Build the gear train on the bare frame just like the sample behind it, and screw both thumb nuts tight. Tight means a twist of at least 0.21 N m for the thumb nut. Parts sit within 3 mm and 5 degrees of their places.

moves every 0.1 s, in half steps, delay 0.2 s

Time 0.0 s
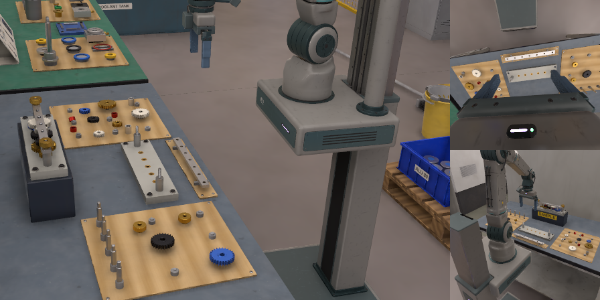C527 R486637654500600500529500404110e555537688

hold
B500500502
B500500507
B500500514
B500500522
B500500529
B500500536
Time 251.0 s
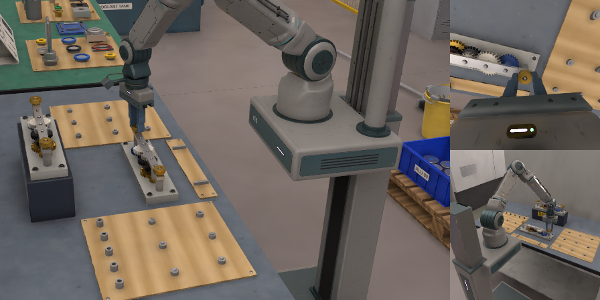C527 R443696666501600499455501589029e488577622

R499500506502614500500
R499500506502576500500
hold
R503502505
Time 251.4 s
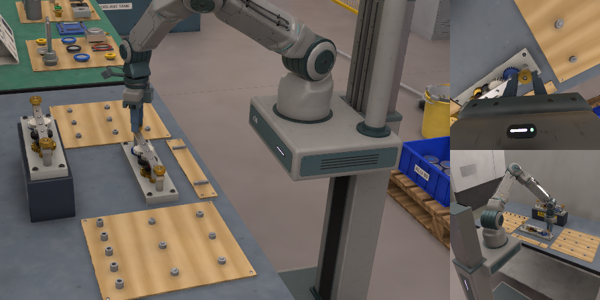C527 R442695666500600499532501595030e488582615

hold
hold
R503502505500522498500
R503502505500540498500
R503502505502534500500
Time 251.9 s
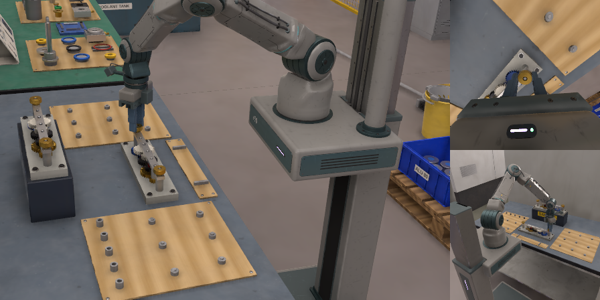C527 R442695666500600499538501593029e488583615

hold
hold
R505502503500512498500
R505502503500522498500
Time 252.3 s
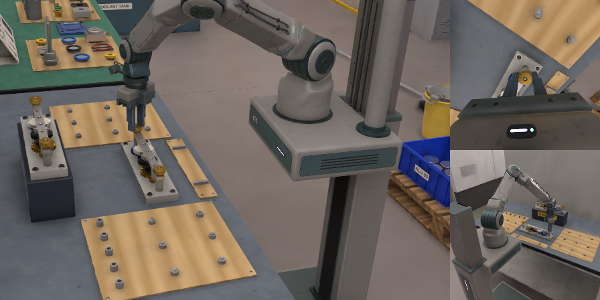C527 R442695666499600500555501584029e488584613

R504502503500518498500
R504502503500508498500
hold
hold
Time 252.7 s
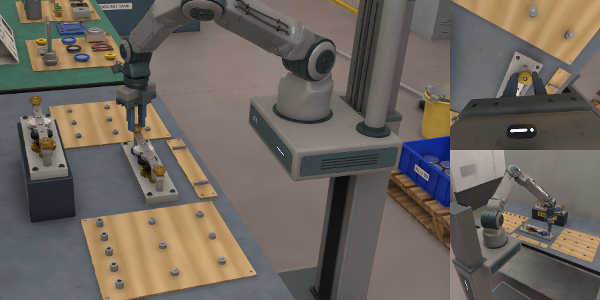C527 R442695666499600500563501578029e488585613

R504502503500500498531
hold
hold
hold
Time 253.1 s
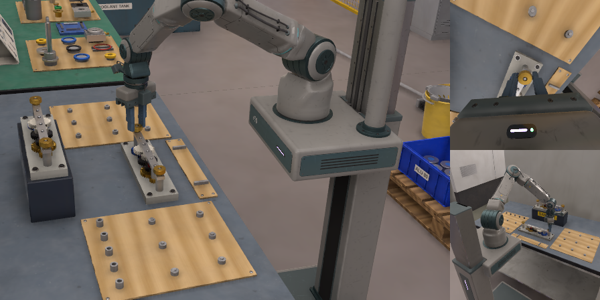C527 R442695667500600500564500577046e488585613

R502484500
R502454500
R500426500500492500500e532462494
R500412500500480500500
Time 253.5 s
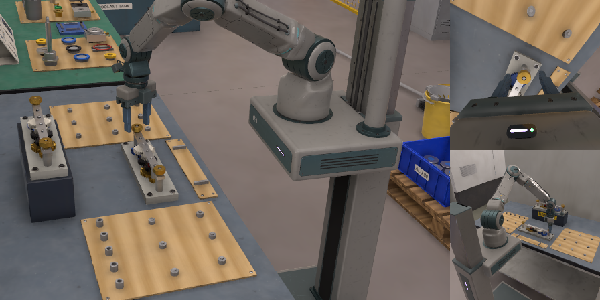C527 R443694667500600500564500577060e488585613

R500408500500470500500
R500406500500466500500
R500414500500468500500
R500428500500474498500
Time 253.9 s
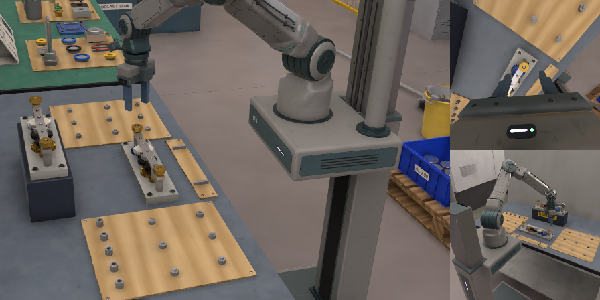C527 R443676667500600500552500586060e495575613

R500452500500482498500
R500476500
hold
R500500500500500500500
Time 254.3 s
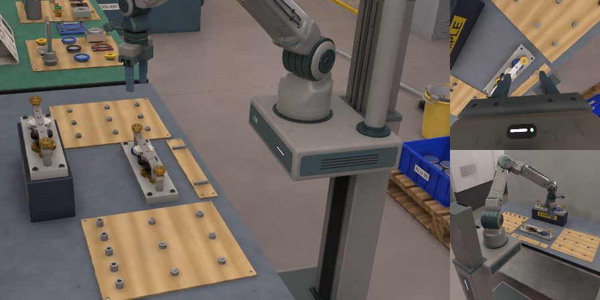C527 R443663667500600500537500593060e503567615

hold
hold
hold
hold
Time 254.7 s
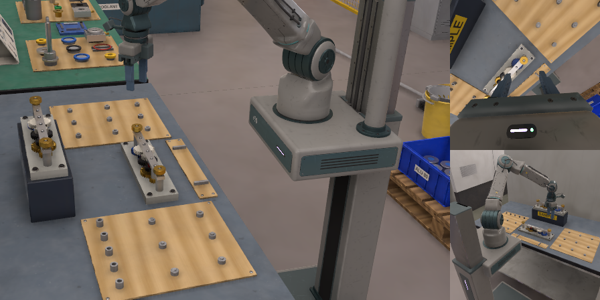C527 R443663667500600500537500593060e503567615

hold
hold
hold
hold
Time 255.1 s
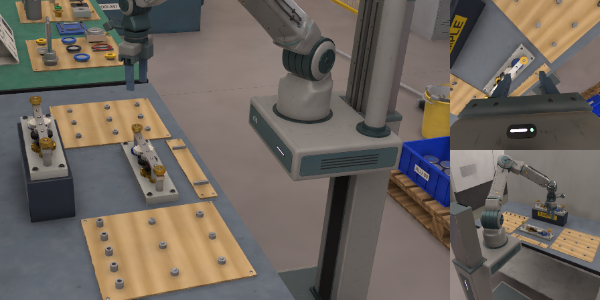C527 R443663667500600500537500593060e503567615

done
